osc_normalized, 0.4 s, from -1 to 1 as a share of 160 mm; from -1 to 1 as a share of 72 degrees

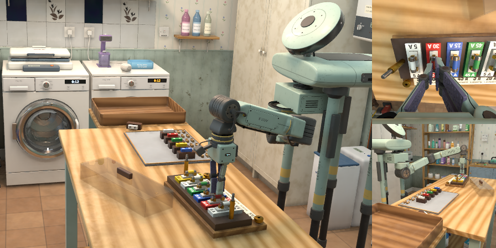R 666 442 99, -1 0 -100, 8 -100 0, 4. Base. Camera 1213 1740 708, -30 -91 -28, -95 30 6

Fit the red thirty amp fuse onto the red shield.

[-0.001, -0.001, -0.117, 0.000, 0.000, 0.000, 0.92, 0.000, 0.000, 0.000]
